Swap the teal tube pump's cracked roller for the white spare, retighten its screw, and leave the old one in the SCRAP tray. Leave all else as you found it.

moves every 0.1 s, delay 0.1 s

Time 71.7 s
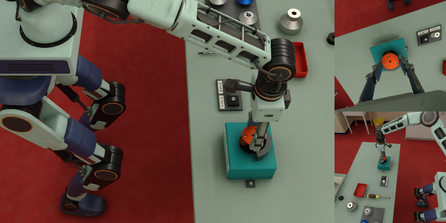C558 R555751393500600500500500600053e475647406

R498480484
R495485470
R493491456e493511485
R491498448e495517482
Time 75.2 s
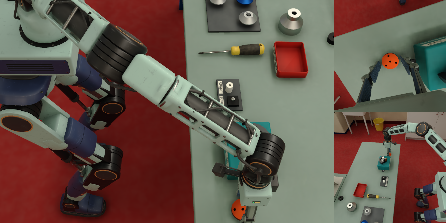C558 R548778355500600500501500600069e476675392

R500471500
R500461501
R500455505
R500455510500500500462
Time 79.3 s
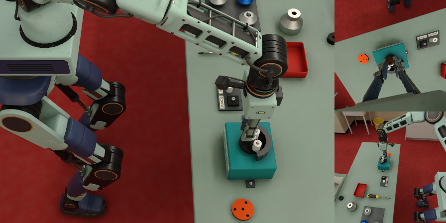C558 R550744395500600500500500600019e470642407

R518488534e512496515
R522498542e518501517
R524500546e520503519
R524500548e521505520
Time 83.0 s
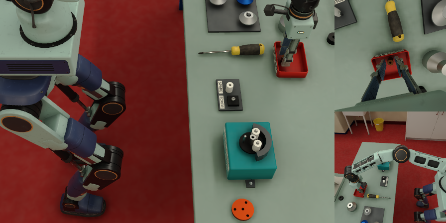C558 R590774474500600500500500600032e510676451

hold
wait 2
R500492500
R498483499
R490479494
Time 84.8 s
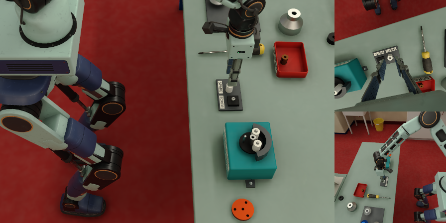C558 R546765447500600500499500600032e482638425

hold
hold
hold
hold
R501507500
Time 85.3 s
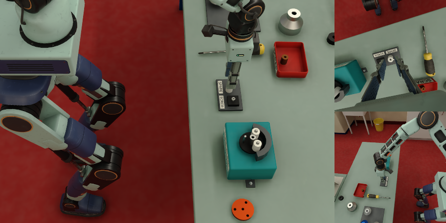C558 R546766447500600500499500600032e482639425

R501513500
R502516501
R501514501
R500510500
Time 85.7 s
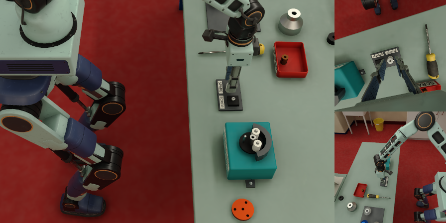C558 R547772447500600500499500600032e486643426

R500503500
hold
R500499500500500500468
hold
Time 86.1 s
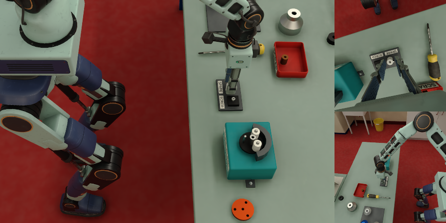C558 R547773447500600500499500600032e486643426

hold
hold
hold
hold
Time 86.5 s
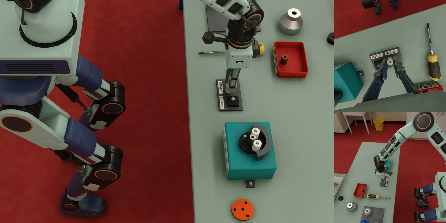C558 R547772447500600500499500600019e486643426

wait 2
R500492500
R500481500
R500465499e484484498
R501454495e478479497
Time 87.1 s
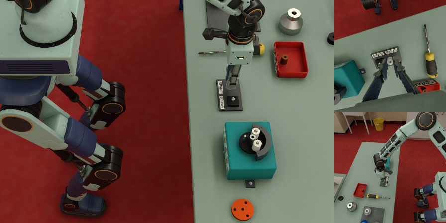C558 R547764447500600500499500600019e482638425

R501452484e477481495
R502456472
R502470459
R503481450
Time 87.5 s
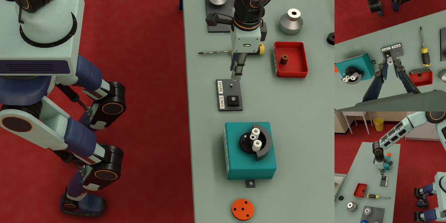C558 R547746436500600500499500600019e472632422

R504490445
R504494445e493510478
R504496444
R503496445
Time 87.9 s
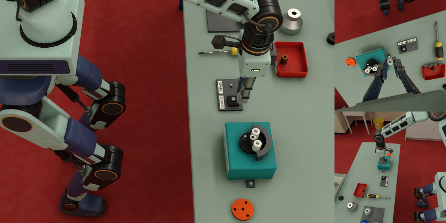C558 R549742414500600500499500600019e470634415

R503498451
R502501460
R502508475
R500513490
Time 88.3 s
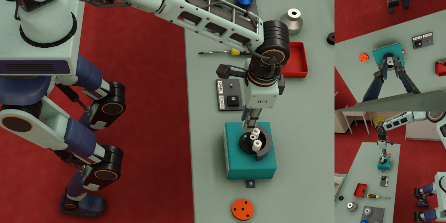C558 R550743394500600500500500600019e469641407

R501510498
hold
R500500500
hold
hold
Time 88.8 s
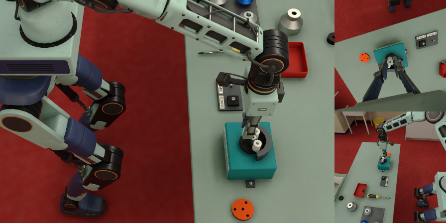C558 R550745393500600500499500600019e470642407

hold
R500503500
R500506500
R500507500
R500506500
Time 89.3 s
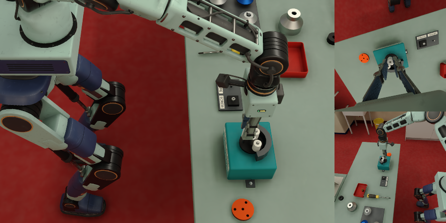C558 R550747393500600500499500600019e470643407

hold
hold
hold
R500504500
R500508500e500505495
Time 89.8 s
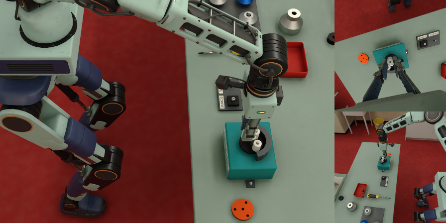C558 R550748393500600500499500600019e471643407

R500511500
R500513500
R500512501
R500509500
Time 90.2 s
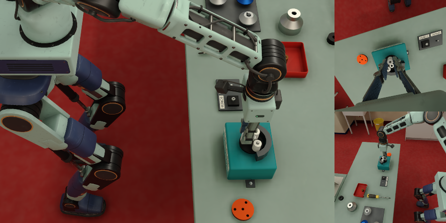C558 R550753393500600500500500600019e471645405

R500505500
hold
hold
R500501500500500500513
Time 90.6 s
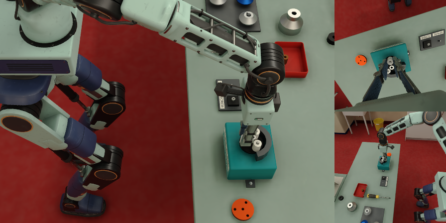C558 R550755393500600500499500600019e472646405

hold
hold
hold
hold
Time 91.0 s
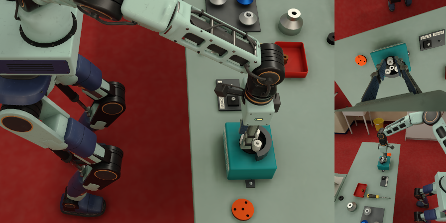C558 R550755393500600500499500600032e472646405

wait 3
R500491500
R500482498
R500475488
R499474476500500500540
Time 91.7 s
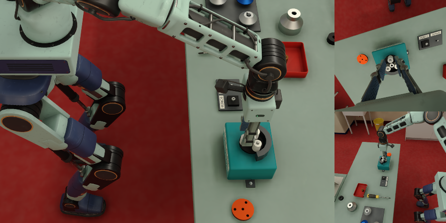C558 R550748391500600499499501600032e470644406

R498483461
R498495451
R498504445e502527481
R498509446500500500500
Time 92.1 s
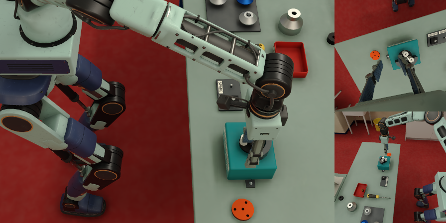C558 R549744371500600500499500600069e469650400

R498522455
R499536464
R500547479
R500549491
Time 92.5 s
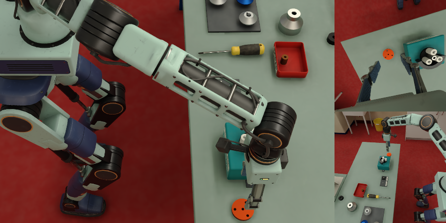C558 R548759355500600501500499600072e473665394

R500538498
R501525501
R500512501
hold
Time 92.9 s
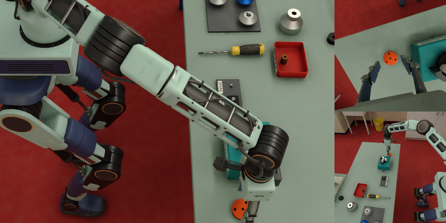C558 R548771355500600500500500600072e475671393

R500499500
hold
hold
R500507500
R501513500500499500500
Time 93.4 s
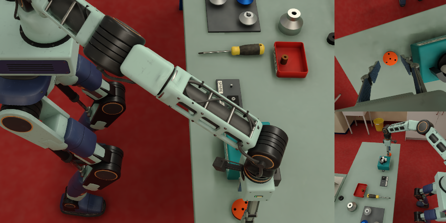C558 R548771355500600500500500600072e475671393

R501517499
R500515499
R500509499
R500503500
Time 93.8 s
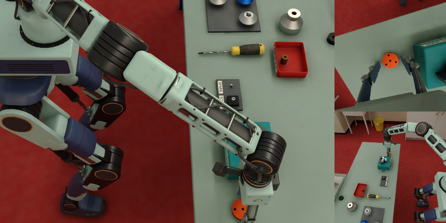C558 R548777355500600500499500600072e476675393

hold
R499500500500500500460
R500500499500500500460
R500500500500500500460
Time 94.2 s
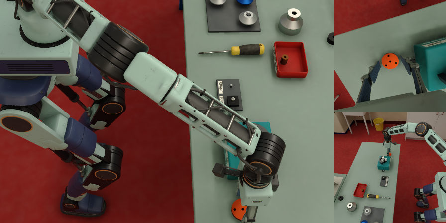C558 R548778355500600500499500600069e476675393

R500500500500500500460
R500500500500500500460
R500500500500500500490
R500500500500500500490
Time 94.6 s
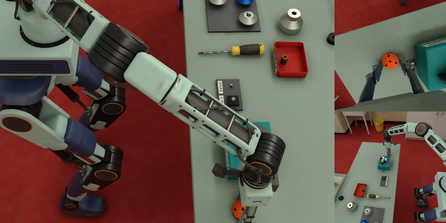C558 R548778355500600500499500600053e476675393

R500500500500500500490
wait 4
R500493500e497498498
R500484500
R500469500
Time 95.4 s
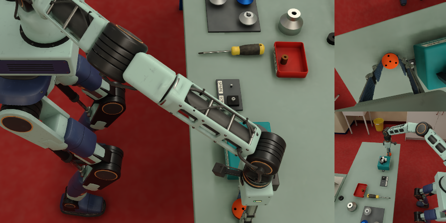C558 R548776355500600500499500600053e476675392

R501458501
R501452504
R501452509
R503458520
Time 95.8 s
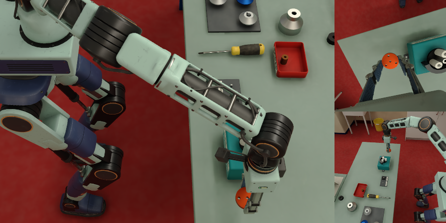C558 R549758356500600499499501600053e473665394

R505465532e496473511
R507479541e497477512
R508489546e500479513
R509496548e503483514
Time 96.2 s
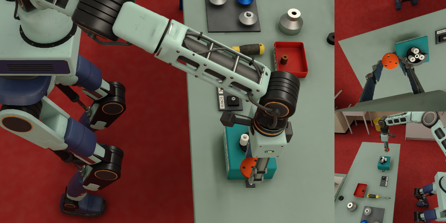C558 R551745371500600499499501600053e471653399

R508498548501501500500
R507502541
R505505532
R503510519
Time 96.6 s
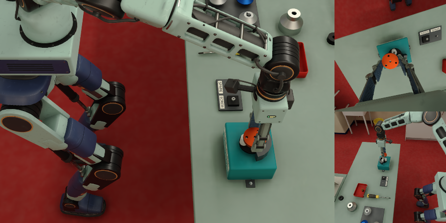C558 R555745391500600500499500600053e473646407

R501513507
R500509501
R500503500
hold
